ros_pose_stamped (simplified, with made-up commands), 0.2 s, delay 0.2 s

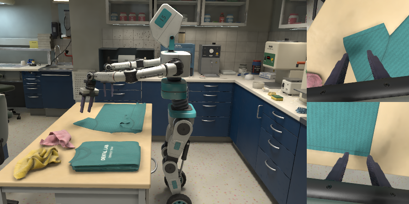R 602 -291 893, 0 0 -100, 100 0 0, 50. L 682 210 901, 24 -1 -97, -66 -74 -15, 51. Base. Camera 203 1936 1442, 0 -97 -26, -100 0 2
right_pose: {position: {x: 0.6016, y: -0.2912, z: 0.8932}, orientation: {x: -0.708, y: -0.706, z: 0.003, w: 0.000}}
right_gripper: {position: 0.0501}
left_pose: {position: {x: 0.6818, y: 0.2098, z: 0.9007}, orientation: {x: -0.924, y: 0.361, z: -0.117, w: 0.038}}
left_gripper: {position: 0.0508}
base: {forward: 0.0000, left: 0.0000, turn_left: 0.000}

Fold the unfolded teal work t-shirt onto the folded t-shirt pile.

right_pose: {position: {x: 0.6099, y: -0.2898, z: 0.8747}, orientation: {x: -0.708, y: -0.706, z: 0.003, w: 0.000}}
right_gripper: {position: 0.0531}
left_pose: {position: {x: 0.7020, y: 0.2072, z: 0.8801}, orientation: {x: -0.959, y: 0.243, z: -0.145, w: 0.030}}
base: {forward: -0.0001, left: 0.0000, turn_left: 0.000}
